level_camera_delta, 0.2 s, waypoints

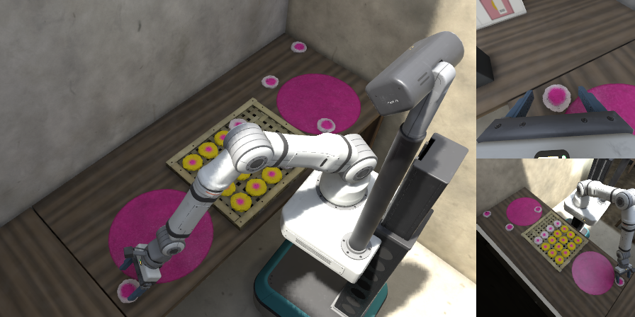R -319 1288 499, -63 74 -25, -38 0 93, 90. Base. Camera 1360, 0 80 60, 100 -1 0

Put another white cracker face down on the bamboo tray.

R495521497498500505500 B500500500
